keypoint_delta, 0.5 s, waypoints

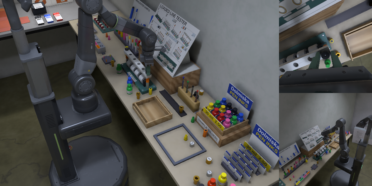R 42 938 1281, 0 100 0, 13 0 -99, 33. Base. Camera 1088, 0 65 76, 100 1 0

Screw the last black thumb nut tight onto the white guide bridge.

R500500500458500467543500534 B500500500
